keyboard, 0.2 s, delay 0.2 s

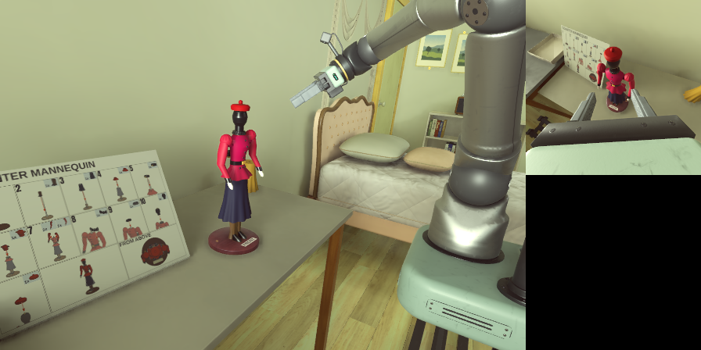R 91 68 903, -78 62 3, 3 0 100, 65. Base. Camera 487, 2 29 96, 100 -7 0

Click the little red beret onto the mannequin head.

> d4 s1
